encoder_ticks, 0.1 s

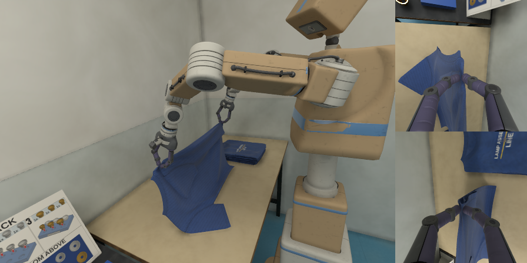R joints 107 31 -126 79 -50 1 -41, 568 -311 330, 40 0 -92, -92 -1 -40, 1, tips 0 -8 146, 0 10 146. L joints 108 32 -127 81 -50 1 -38, 562 317 331, 40 0 -92, 92 1 40, 1, tips 0 9 146, 0 -9 147. Torso joints 686. Base. Camera 53 862 692, 49 -82 -31, -87 -49 -9
3261,2397,620,2942,1477,2060,1587,1,0,-8,146,0,10,146,3275,2410,604,2968,1484,2054,1612,1,0,9,146,0,-9,147,686,0,0,2048

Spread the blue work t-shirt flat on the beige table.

3227,2382,617,2898,1515,2045,1573,0,0,17,132,0,-23,126,3225,2403,637,2919,1498,2025,1575,0,0,-15,132,0,24,125,686,0,0,2048
